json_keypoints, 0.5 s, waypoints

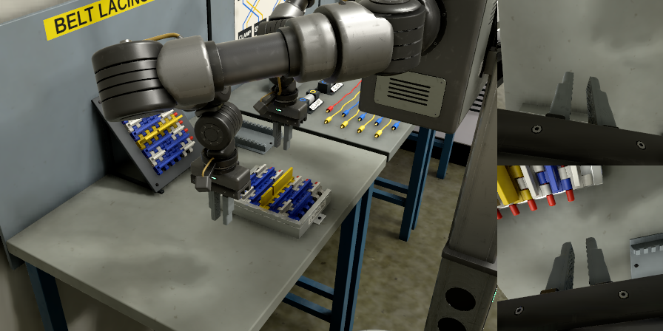R 402 -45 85, 0 0 -100, 100 0 0, 16. L 338 326 120, 0 0 -100, 100 0 0, 18. Base. Camera -181 1057 815, 44 -71 -54, -85 -53 0
{"right": {"points": [401.9, -44.7, 205.5, 384.0, -44.6, 85.4, 420.4, -44.5, 85.5]}, "left": {"points": [337.9, 326.0, 240.3, 357.0, 326.0, 120.4, 319.2, 326.0, 120.3]}, "base": [0.0, 0.0, 0.000]}

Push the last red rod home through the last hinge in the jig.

{"right": {"points": [401.6, -99.7, 249.6, 383.4, -99.7, 129.6, 419.8, -99.7, 129.6]}, "left": {"points": [337.8, 325.7, 240.5, 356.9, 325.8, 120.6, 319.1, 325.8, 120.5]}}
